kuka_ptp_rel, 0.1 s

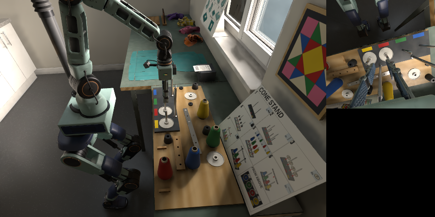R joints -38 5 -37 123 4 53 -1, 388 17 161, 0 0 -100, 0 100 0, 40. Torso joints 277. Base. Camera 352 -696 727, 2 74 -67, 100 -6 -3

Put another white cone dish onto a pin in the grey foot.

PTP_REL {A1 2.67, A2 0.33, A3 -1.28, A4 -0.61, A5 0.31, A6 0.40, A7 -4.09}
